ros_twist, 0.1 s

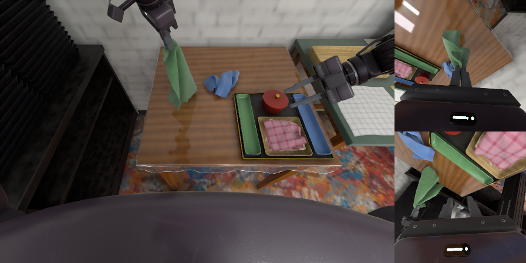R 439 -281 898, 0 76 -65, -79 -41 -47, 36. L 584 84 971, 20 -16 -97, 82 57 8, 3. Base. Head 0 60. Camera 122 -2 1249, 50 0 -87, 0 -100 0

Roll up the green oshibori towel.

right_twist: {linear: {x: 0.014, y: 0.057, z: 0.018}, angular: {x: 0.34, y: 0.43, z: -0.35}}
right_gripper: {position: 0.036}
left_twist: {linear: {x: -0.081, y: -0.002, z: 0.138}, angular: {x: -0.08, y: -0.23, z: -0.38}}
left_gripper: {position: 0.004}
cmd_vel: {linear: {x: 0.000, y: 0.000}, angular: {z: 0.00}}
head: {pan: 0.00, tilt: 0.00}
